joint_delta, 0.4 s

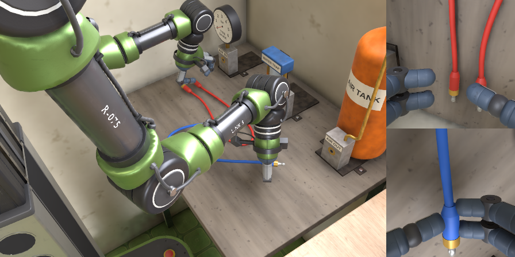R joints -23 4 81 -17 -106 -36, 452 -81 38, 15 17 -97, 52 83 23, 8, tips 0 -13 125, 12 12 130, -12 12 130. L joints 7 -3 95 -7 -113 1, 441 299 72, 30 18 -94, -94 -10 -32, 28, tips 0 23 130, 12 -22 130, -12 -22 130. Torso joints 845. Base. Camera 111 -561 794, 22 66 -72, 91 -41 -11

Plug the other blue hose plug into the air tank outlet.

R559540459402601254492t500520485i500482489m500482489 L500500500500500500501t500500500i500500500m500500500 B500500500
